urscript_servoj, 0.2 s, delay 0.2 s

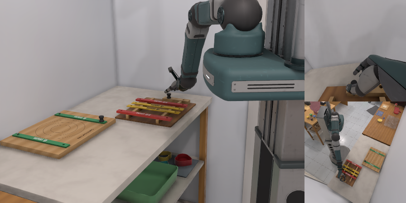R joints 80 89 64 -36 68, 232 -728 69, 66 -50 -56, -61 -80 0, 20, tips 15 23 124, 15 71 125, 6 44 74. Torso joints 817. Base. Camera 279 996 587, 2 -95 -32, -100 -2 -2
servoj([1.3880, 1.5450, 1.1142, -0.6228, 1.1850])
rq_move(203)
set_thumb([0.015, 0.023, 0.124])
set_index([0.015, 0.071, 0.125])
set_middle([0.006, 0.044, 0.074])
set_torso([0.817])
set_base([0.000, 0.000, 0.0000])

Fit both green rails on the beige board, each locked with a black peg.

servoj([1.3916, 1.6218, 1.0257, -0.6114, 1.1832])
rq_move(213)
set_thumb([0.015, 0.027, 0.124])
set_index([0.015, 0.066, 0.125])
set_base([0.000, 0.000, -0.0002])
